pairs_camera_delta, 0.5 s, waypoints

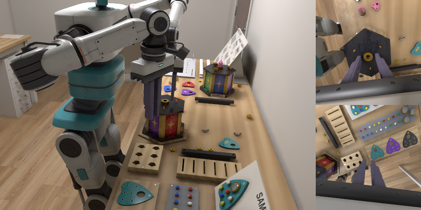R -17 23 815, -3 89 46, -62 34 -71, 16. L 32 -37 1184, -4 89 45, 99 10 -11, 45. Base. Camera 683, 4 -89 -46

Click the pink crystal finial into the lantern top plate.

R: position x=+0 y=+0 z=+0 | L: position x=+7 y=-28 z=+54 rotation rx=+0.4 ry=-2.1 rz=-1.0 | base forward=+0 left=+0 turn_left=+0.0
